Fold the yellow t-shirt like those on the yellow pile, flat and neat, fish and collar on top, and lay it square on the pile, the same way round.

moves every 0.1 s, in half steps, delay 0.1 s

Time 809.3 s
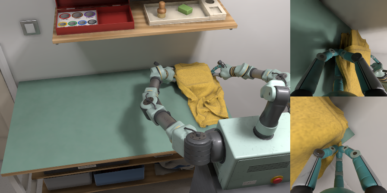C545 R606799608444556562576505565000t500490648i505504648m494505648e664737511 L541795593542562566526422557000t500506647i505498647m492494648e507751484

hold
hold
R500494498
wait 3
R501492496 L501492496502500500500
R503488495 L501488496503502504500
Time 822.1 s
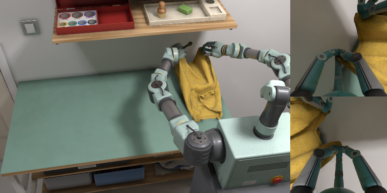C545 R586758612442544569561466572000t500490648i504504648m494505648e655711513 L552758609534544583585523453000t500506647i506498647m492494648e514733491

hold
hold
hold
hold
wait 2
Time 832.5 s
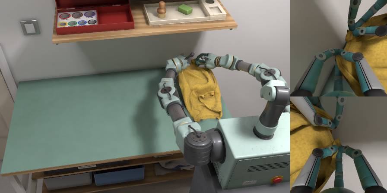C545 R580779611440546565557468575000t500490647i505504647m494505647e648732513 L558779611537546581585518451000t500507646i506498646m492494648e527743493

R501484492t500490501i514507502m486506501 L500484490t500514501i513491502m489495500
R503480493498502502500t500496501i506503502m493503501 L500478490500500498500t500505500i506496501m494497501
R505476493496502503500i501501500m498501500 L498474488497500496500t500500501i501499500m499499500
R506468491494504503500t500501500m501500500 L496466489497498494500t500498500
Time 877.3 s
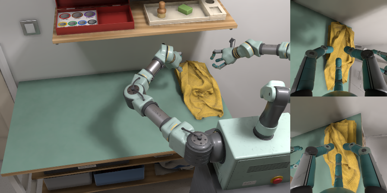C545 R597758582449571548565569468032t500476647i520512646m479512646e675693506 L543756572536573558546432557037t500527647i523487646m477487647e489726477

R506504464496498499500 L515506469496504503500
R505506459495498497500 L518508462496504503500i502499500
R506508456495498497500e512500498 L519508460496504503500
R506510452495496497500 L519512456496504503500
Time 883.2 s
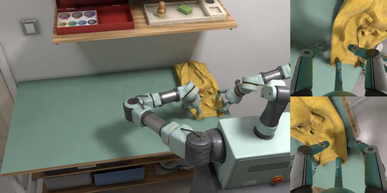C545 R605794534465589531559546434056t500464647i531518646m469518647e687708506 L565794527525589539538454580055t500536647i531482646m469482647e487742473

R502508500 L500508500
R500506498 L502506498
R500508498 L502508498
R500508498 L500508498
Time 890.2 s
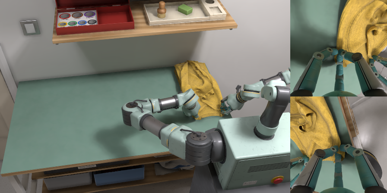C545 R608800529465588531563547438003t500493648i509505647m491504646e689714506 L564800521524588540543453577000t500507647i509495646m493500647e485746470

Lt500472481
hold
R502500498
R502496498 L498498498
R502490498500498500500 L498492498
R502484498 L498484498500502500500
R500478498500496500500 L498478500m533515471
R500472498502496500500 L500470500502504500500
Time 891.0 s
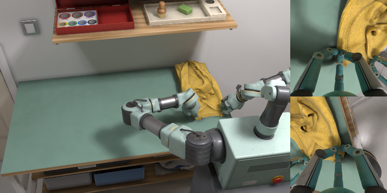C545 R608799529465588531564547439002t500493647i509505647m491504646e689713506 L564799521524589540544454577000t500506647i509495646m493500647e485745470

R500468500502494500500 L500468500502506502500
R500466500504492499500 L500466500504508501500
R498466500504490499500e497468494 L498466502504510501500
R496466503506486499500e497468494 L497466505505512503500
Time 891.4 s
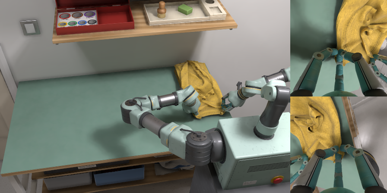C545 R608794530464588531566547442002t500494647i509505647m491504646e690709505 L564794521525588540547453575000t500506647i509495646m493500647e485742470

R496468503506484499500 L495470505505516503500
R496470503508484497500 L493470507507518505500
R496472503508484497500 L493474507507518505500
R496478503508486497500 L495478505507514505500
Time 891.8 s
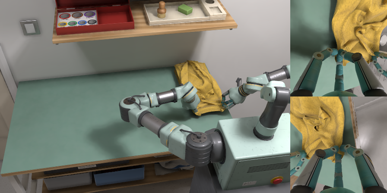C545 R607789530462587531572549450002t500494647i509505647m491504646e690704503 L563789523527587541554451568000t500506647i509495646m493500647e483739470

R496482503506488499500 L495482505505512505500
R498488500504492499500
hold
L500496498
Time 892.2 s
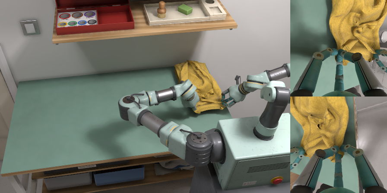C545 R606786531461587531575549456002t500494647i509506647m491504646e690701503 L562787524527587541560451563000t500506647i509494646m493500647e482737470

R500498498
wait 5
R500492498502496500500 L500492500502504500500
R500486500504494499500 L500486500504506501500
R500480500506492499500 L500480502506510501500
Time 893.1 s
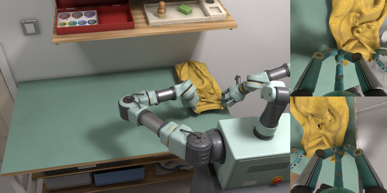C545 R606786531461587531575549457002t500494647i509506647m491504646e690701503 L562786524528587541560451563000t500506647i509494646m493500647e482736470

R500478502506490499500 L500478502506510501500
R498476502508488499500 L501476504506512501500
R497476505508486499500 L501474504507512503500
R497474505510486500500 L499472506507514503500
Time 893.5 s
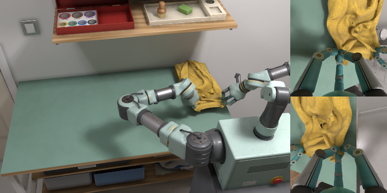C545 R606783532460586532578550463002t500494647i509506647m491504646e690699502 L562783525530586543564449558000t500506647i509494646m493500647e481735469

R497472507510486500500 L499472506509516504500
R497470507510484498500e508496497 L499470508511516504500
R496468509510484498500 L499468508511516504500
R496468511512482498500 L498468511511518504500
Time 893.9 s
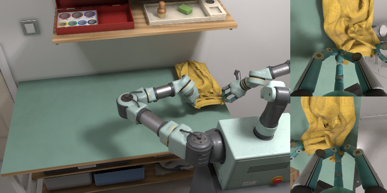C545 R605779533457584533581552471002t500494647i509506647m491504646e691696501 L562779526531584544569448551000t500506647i509494646m493500647e481732469

R496468511514482498500 L498468513511518504500
R496468513514480498500 L499468514513520506500
R496468513516480497500 L499466514513520506500
R495468515516480497500 L499468514514520508500
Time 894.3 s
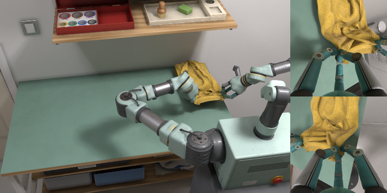C545 R604773536455582534584552486002t500494647i508506647m491504646e692694500 L562773529534582546576447538000t500506647i509494646m493500647e480729469

R495468517518480497500 L497468517514520508500
R493470519517478495500 L497468519516520509500
R491470520517478495500 L496468523516522509500
R492468524519478494500e494492499 L496466525518522511500
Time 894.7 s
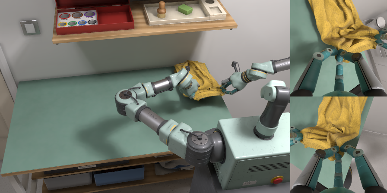C545 R603768539452580536586551501002t500494647i508506647m491504646e692691499 L561768532536580548582448524000t500506647i509494646m493500647e479726468

R490466526521478494500e498500500 L495468527519524513500
R491466530523476494500 L495468531521524513500
R490466532523476494500 L494466534521524513500
R490468534523476492500 L494468536521522515500
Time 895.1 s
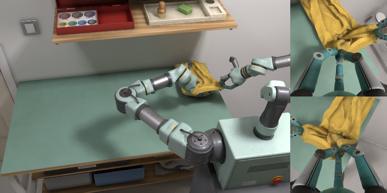C545 R601763544450577539586547519002t500494647i508507647m491504646e692690498 L560763537537577552588453506000t500506647i508494646m493500647e479723469

R488472537523476492500 L493470538521522515500
R491476538523478492500 L493476540521522515500
R491480540523478492500 L493480540519522515500
R493486542523480492500 L493486542519522515500
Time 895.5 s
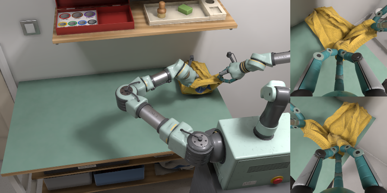C545 R599758551448574542584539537002t500494647i508507647m491504646e690687498 L559758544539574556591461489000t500506647i508493646m493500647e480720470

R491490542523480492500e484514513 L493490542519520515500
R493496542523480492500e491526516 L491494542519520515500
R493498542523480492500e489528516 L491496542519518513500
R494498544521482494500 L492496544519518513500
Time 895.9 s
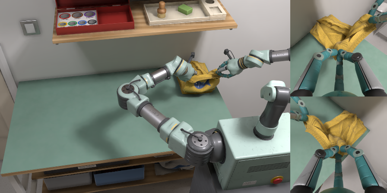C545 R598757558446571545581529552002t500494647i508507647m491504646e687689500 L558757552539571559592471473000t500506647i508493646m493500647e482720471

R494498544521482494500 L490498545519518513500
R492496544521484494500 L490498545519516513500
R494498544521484492500 L490498545519516513500
R494498544519486493500 L490498545517514513500
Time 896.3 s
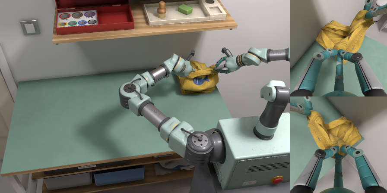C545 R597756567444567548575518563002t500494647i508507647m491504646e685692502 L556756560541567562590482461000t500506647i508493646m493500647e484721473

R494498546519486493500 L490498545517514513500
R494498544519486493500 L491498542514514512500
R493500542519486493500 L491498542514512512500
R495500540519488493500 L491500540514512512500
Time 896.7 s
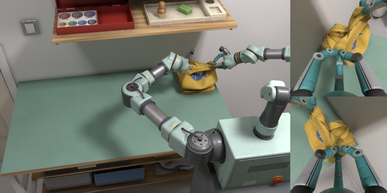C545 R595757575442565550570507571002t500494647i508507647m491504646e682695504 L554757568541564565587493452000t500506647i508493646m493500647e486721475

R495502540517490493500 L491502540514510512500
R495506538517490493500 L493506538514510512500
R497510537515490493500 L495508538514510512500
R498514535515492493500 L492514536512508512500
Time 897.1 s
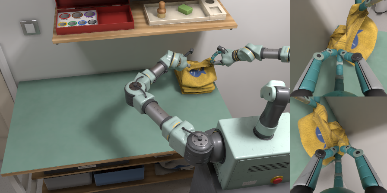C545 R594757583442562552565497576002t500494647i508507647m491504646e679699507 L553757576541562567584502446000t500506647i507493646m493500647e489723478

R498516535513492494500 L494516534512508510500
R498518533513492494500 L494518534512506510500
R497520531513492494500 L493518532512506510500
R497520529513494494500 L495518531510506510500
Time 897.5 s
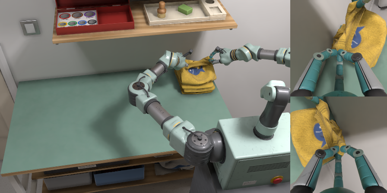C545 R594760590441560554560488579002t500494647i507507647m491504646e676705509 L552761583541560569581512442000t500506647i507493646m493500647e493725480

R497518529513494496500 L493518528510506508500
R497516527513494496500 L495516527510506508500
R498516525511496496500 L494516525509506506500
R498514523511496496500 L496514523510506508500
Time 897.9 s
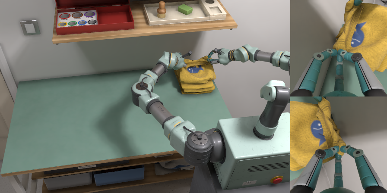C545 R593764595441558556556480580002t500494647i507508647m491504646e673712511 L551764588540558571578519440000t500506647i507493646m493500647e496728483

R500514522511496496500 L496516521509504506500
R500516520509496496500 L495514519509504506500
R499514518509496496500 L495514519507502507500
R499514514509496496500 L497512517507502505500
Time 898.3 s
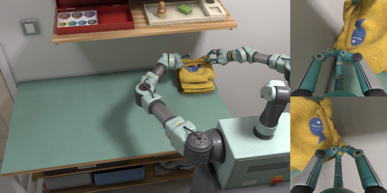C545 R593767600441556558554474580002t500494647i507508647m491504646e670717512 L550767593540556573575526439000t500506647i507493646m493500647e499731484

R499512514 L499512514507502505500
R500512512508498499500 L496512513507502505500
R500510510508498499500 L498510511505502505500
R499510508 L497510509505502503500
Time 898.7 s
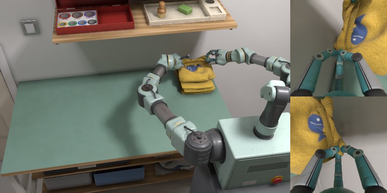C545 R592770604441555559552470580002t500494647i507508647m491504646e668722512 L549770597540554574573530439000t500506647i507493646m493500647e502733486

R499506506506498497500 L499508506505502503500
R500504502 L498504502
hold
hold
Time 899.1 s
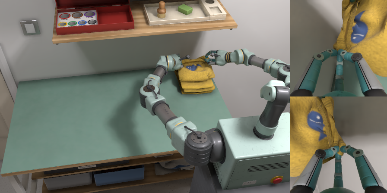C545 R592772606441553560550466580002t500494647i507508647m491504646e666726512 L549772599540553575571533438000t500506647i507492646m493500647e505735487

L501496496
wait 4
R501494494 L501496494
hold
hold
hold
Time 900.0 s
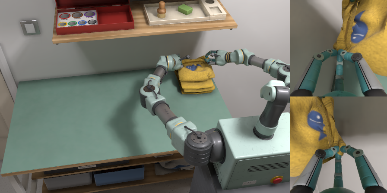C545 R592772606441553560550466580002t500494647i507508647m491504646e666726512 L549772599540553575571533438000t500506647i507492646m493500647e505735487

R499502496t500526482i470479473m530484475 L502500498t500474482i472520475m533515472
R498506498t500515489i480485483m520490485 L502506502t500485489i482514485m522508483
R496510501t500491497i503498495m498502496 L505510503t500509497i504501496m498495495
R496508501t500478499i519508499m483511500 L503510504t500523500i520492500m482486499
R498506500t500478500i523511500m480514501 L500506502t500522501i523490502m477483501
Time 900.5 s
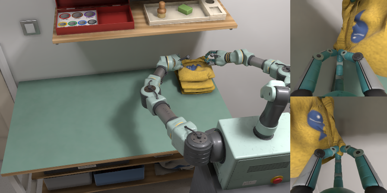C545 R592773606441553560550466580004t500492646i508507646m490504645e665727512 L549773599540553575571533438001t500508646i507493645m492500646e506736487

R498502500t500478501i520510502m481513502 L498502500t500519501m481487502
R502500502t500490501i509504501m492506501 L498500500t500509500i508496501m491494501
R506500501t500497501i502501501m498501501 L494500501t500504500i502499500m498498500
R511498502m501499500 L492498499
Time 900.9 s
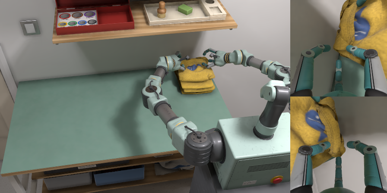C545 R592774608441553560550466580052t500466646i529517646m470517646e663729512 L548774601540553575571533438049t500532646i529484647m472484646e507737488

R511498502t500501500i499500500 L489498498
R512494500 L487496496
R514494498498502502500 L487494494
R517490495496502503500 L486490492497498496500
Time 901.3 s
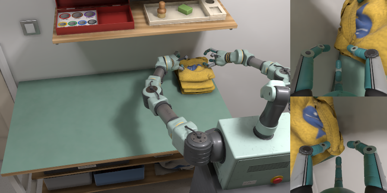C545 R593775609441553560550466580051t500467647i529517647m471517646e663730512 L546775601540553575571533438050t500533647i529484647m471484646e508738488

R517486495495504505500 L486486490497496494500
R519484494493506505500 L484482491494494491500
R519482493491508508500 L484482489494492489500
R519482493489508508500 L482482489492492487500
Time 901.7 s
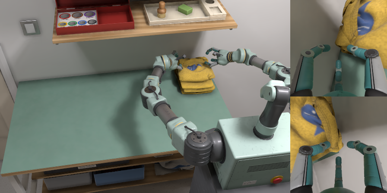C545 R596774609441554560553470579051t500467647i529517647m471517646e665730512 L544774601540553575573530439050t500533647i529484647m471484646e506737487

R521484492488510510500 L481484487492490487500
R519486493488510510500 L483486487492490487500
R521488490486512513500 L483488485489490486500
R520488488484512515500 L483490483489488482500
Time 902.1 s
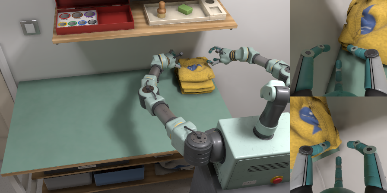C545 R600771609441554559558478578051t500467647i529517647m471517646e668728512 L540771600540554574579521442050t500533647i529484647m471484646e503736486

R524490486483514517500 L483490483488486478500
R522490484479516520500 L484490480486482476500
R523490482477518520500 L484490478483482473500
R523490480476520523500 L483490475483480471500
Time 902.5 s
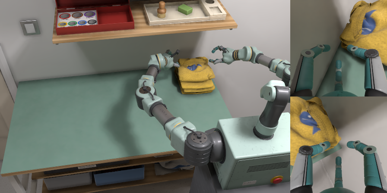C545 R603770607440555559566492575051t500467647i529517647m471517646e673726511 L537770597541554573585507448050t500533647i529484647m471484646e500735484

R524492477474522525500 L483492475482480469500
R524492477472522525500 L483492473482478469500
R522492478470522526500 L485492474480478467500
R520492478472522525500 L483492475480476467500
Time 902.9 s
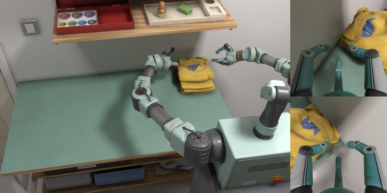C545 R607769605440555558575513565051t500467647i529517647m471517646e678724510 L534769594542555572590486459050t500533647i529484647m471484646e495734481

R520494478472524525500 L488492476480478467500
R520496478472524525500 L486494476480478469500
R517494481472522525500 L490494477480478469500
R517496483474520523500e509494496 L490496479481478471500e493502497
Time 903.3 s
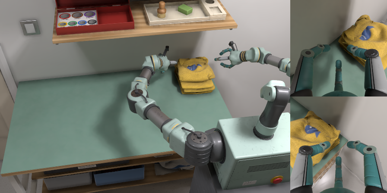C545 R611769601439555557579535550051t500467647i529517647m471517646e683722508 L532769590543555572590464474050t500533647i529484647m471484646e491734478

R513496483474518523500 L493496481483480471500e493500495
R513496483475520521500 L493496483483482473500e495500495
R511496484475520521500 L491498481483482473500e493498495
R511496484475520521500 L491496483481482473500e495498495
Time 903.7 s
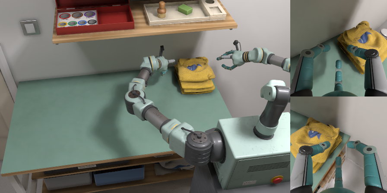C545 R614769599438556555578553534051t500467647i529517647m471517646e686720507 L530769587544556571584447490050t500533647i529484647m471484646e489734476

R512496486475518521500 L493496483481480473500e495498495
R512498486473518519500 L493496483481480475500e498504500
R512496488473518519500 L495496483481480475500e498504500
R510496486473520519500 L493498485481482475500e500504500
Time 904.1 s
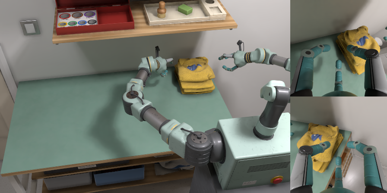C545 R616769597437556554573566516051t500467647i529517647m471517646e689719506 L528768585544557569575434506050t500533647i529484647m471484646e486733475

R510496486475520519500 L495498485481482475500
R508496486475520519500 L496496487479482475500
R508496488475518519500 L495496485479480475500
R508498488473518517500 L496496487479480475500
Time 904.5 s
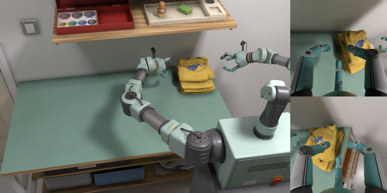C545 R617769595437557552566575496051t500467647i529517647m471517646e690717505 L527769583545558568562425522050t500533647i529484647m471484646e485733473

R508496488473518517500 L498498486479480475500
R506496489473520517500 L500496488481480475500
R504496489477518516500 L500496488482482477500
R503496491484512511500 L500496490487488484500
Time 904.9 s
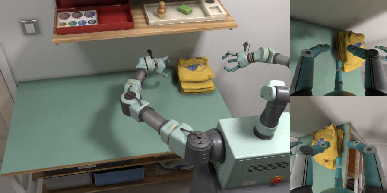C545 R619769594437559550556580477051t500467647i529517647m471517646e691716505 L527769581546559566547420539050t500533647i529484647m471484646e484732472

R501496494491506506500
hold
hold
hold
